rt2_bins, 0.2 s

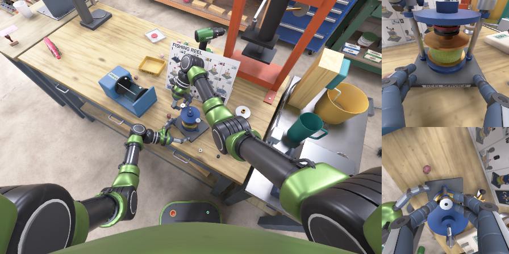R 615 28 1042, 2 -3 -100, 64 -77 4, 31, tips 0 -24 145, 12 23 147, -12 23 146. L 532 42 934, 57 -69 -45, -79 -61 -7, 109, tips 0 63 146, 12 -63 147, -12 -63 147. Base. Camera 95 -1 1802, 46 -1 -89, -2 -100 0

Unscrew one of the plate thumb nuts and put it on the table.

0 128 128 128 128 128 128 194 128 128 128 128 128 128 128 128 128 128 128 128 128 128 128 32 128 128 128 128 128 128 128 128 128 128 128 128
